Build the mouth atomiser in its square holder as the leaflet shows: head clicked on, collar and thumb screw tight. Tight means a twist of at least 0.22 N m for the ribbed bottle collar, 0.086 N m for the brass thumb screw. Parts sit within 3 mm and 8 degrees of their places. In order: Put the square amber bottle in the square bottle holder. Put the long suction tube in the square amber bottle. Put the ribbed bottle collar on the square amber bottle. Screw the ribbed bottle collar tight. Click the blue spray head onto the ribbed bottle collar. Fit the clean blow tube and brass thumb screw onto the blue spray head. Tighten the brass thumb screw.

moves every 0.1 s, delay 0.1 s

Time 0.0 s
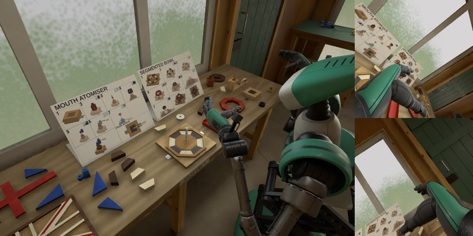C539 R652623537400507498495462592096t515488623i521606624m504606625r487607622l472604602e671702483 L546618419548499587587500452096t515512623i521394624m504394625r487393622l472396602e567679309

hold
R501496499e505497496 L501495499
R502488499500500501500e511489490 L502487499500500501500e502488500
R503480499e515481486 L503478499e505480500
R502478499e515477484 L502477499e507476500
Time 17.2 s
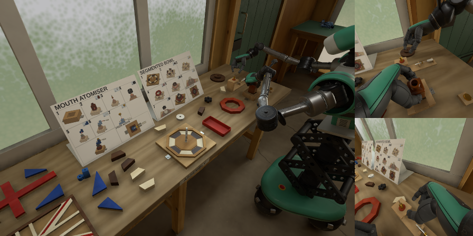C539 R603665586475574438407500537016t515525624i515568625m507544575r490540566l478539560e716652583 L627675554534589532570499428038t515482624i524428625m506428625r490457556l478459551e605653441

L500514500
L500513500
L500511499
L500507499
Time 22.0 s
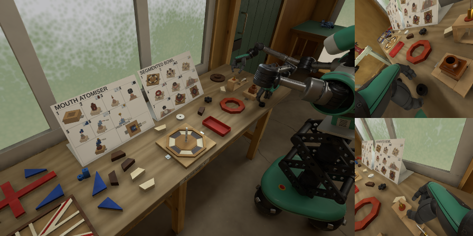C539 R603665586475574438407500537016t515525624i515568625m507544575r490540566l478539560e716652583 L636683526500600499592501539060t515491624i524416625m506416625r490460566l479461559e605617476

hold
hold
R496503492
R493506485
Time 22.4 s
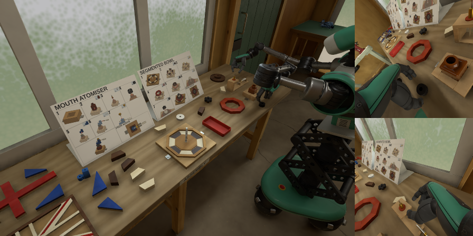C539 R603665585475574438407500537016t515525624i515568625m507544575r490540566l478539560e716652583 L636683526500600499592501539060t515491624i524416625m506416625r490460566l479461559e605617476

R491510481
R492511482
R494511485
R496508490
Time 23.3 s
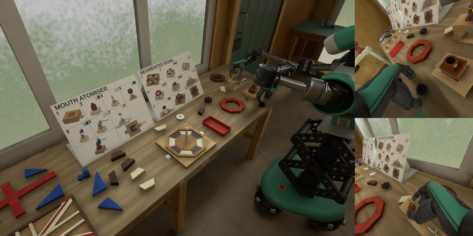C539 R599671576475574438407500537016t515525624i515568625m507544575r490540566l478539560e714655580 L636683526500600499592501539060t515491624i524416625m506416625r490460566l479461559e605617476

L502500500500506500500t500493499i499504500m500503499r500500499l500500499e502491501
Ri500496500 L503499501500510500500t500498500i500503500m500502500r500499500l501500500e502485499
Rt500505500i500496500 L502500501499512500500t500494500i500504500m500503500e503481499
Rt500504500i500496500 L500499500500513500500t500501500i500500501m500501500e503477495
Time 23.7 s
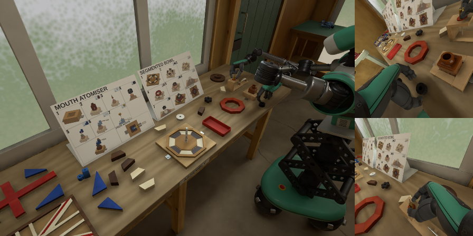C539 R599671576475574438407500537008t515531624i515564625m507544575r490540566l478539560e714656580 L637683527500600499596500529054t515487624i524419625m506418625r490460566l479461559e605614476

Rt500504500i500496500 L500500499500513500500t500501500i500499500m500501500e502481494
R500499499t500505500i501496500 L499498499500512500500i500499500e502485494
Rt500505500i501496500 L499499499500510500500e501489494
Rt500500499i501496500 L499499499501507500500
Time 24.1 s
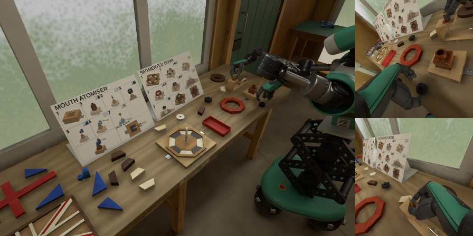C539 R599671576475574438407500537002t515535625i516560625m507544575r490540566l478539560e714656580 L636683526500600498599501512053t515487624i524419625m506419625r490459566l479461559e606606475

Rt500504498i500497499m500500499r500500499l501500499 L499499499501505500500
Rt501508497i501493497m500500497r500500497l501500498
R500498500t501513496i501490496l501500497 L500499500500501500500
R500490500m500500497r500500497
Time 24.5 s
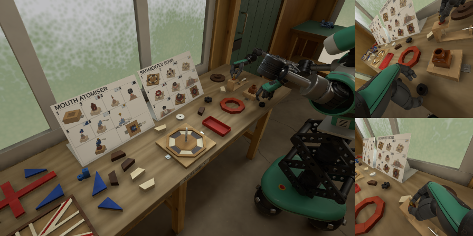C539 R599671576475574438407500537000t515536624i516558625m507544573r490540565l479539559e714656580 L636683526500600499600500506054t515487624i524419625m506419625r490459566l479461559e606604472

R500479500m500500497r500500497l501500497 L500500500
R500468500t501507498i501494498m500500497r500500497
R500460499t501504499i500497499m500500497r500500497l500500498
R502460498500499500500m500500497l500501498e496479505
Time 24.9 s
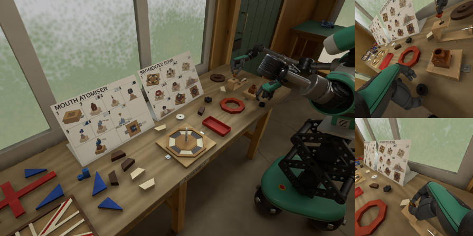C539 R599661576475574438407500537000t515536624i516559625m507544569r490540561l479539555e713653581 L636683526500600499600500506054t515487624i524419625m506419625r490459566l479461559e606604472

R506464496500497500500m500500497r500501498
R512474492500493500500i501495499l500501499
R518484488500490500500
R524491484500486500500r499501500
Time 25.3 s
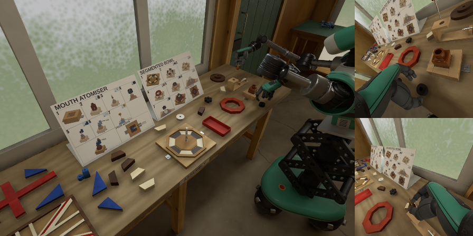C539 R602648574479574436405500531000t515536624i516559625m507544566r490541559l479540554e712646583 L636683526500600499600500506054t515487624i524419625m506419625r490459566l479461559e606604472

R528493480500484500500t502506498i501494498r499501499
R530495476500482500500t502507498i501493497m500500499l500501499
R530496475500482500500t502508498i501492497m500501498r500501498
R528498476500483499500t501510497i501491497r500501498l500501498
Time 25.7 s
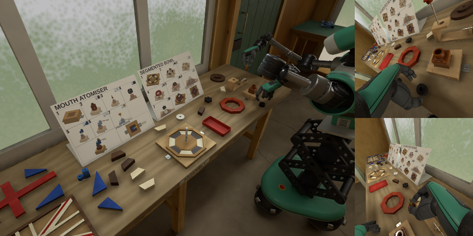C539 R614646565494575434400499509000t516536624i516559625m507544566r490541559l478541553e716648585 L636683526500600499600500506054t515487624i524419625m506419625r490459566l479461559e606604472

R525498478500484499500t501511497i501490497m500501498r500501498
R521501482499486500500
R516506485499489500500r500501499
R509511491
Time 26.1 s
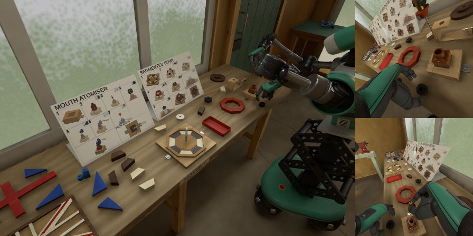C539 R625646557507575434401500488000t515537624i516559625m507545564r490542557l478542551e718651585 L636683526500600499600500506054t515487624i524419625m506419625r490459566l479461559e606604472

R504512496500497499500t501506498i501493498e504504501
R501509500t501503499i501496499m500499500
Rm500499502r500499501l501499501
Rt501504499r500499502l501499502
